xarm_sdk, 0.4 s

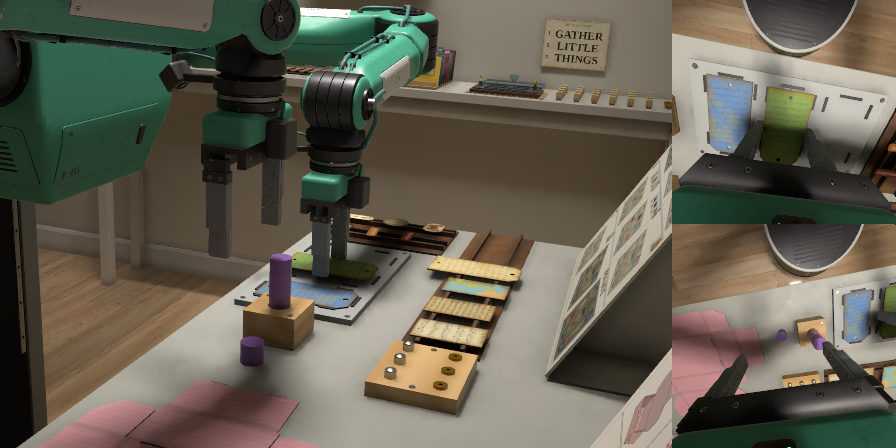R 469 -257 138, 0 0 -100, 0 100 0, 110. L 470 -1 25, 0 0 -100, 1 100 0, 59. Base. Camera 814 -1004 393, -31 91 -29, 94 33 5
right.set_servo_cartesian([468.9, -257.0, 137.8, 180.0, -0.1, -180.0])
right.set_gripper_position(850)
left.set_servo_cartesian([470.3, -0.9, 25.1, 179.8, -0.1, 179.6])
left.set_gripper_position(454)
base.move(0.0, 0.0, 0.0)

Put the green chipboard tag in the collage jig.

right.set_servo_cartesian([468.9, -257.2, 137.8, 180.1, -0.2, -180.0])
left.set_servo_cartesian([470.4, -0.1, 22.6, 179.8, -0.1, 179.6])
left.set_gripper_position(392)
base.move(-0.2, 0.1, 0.0)
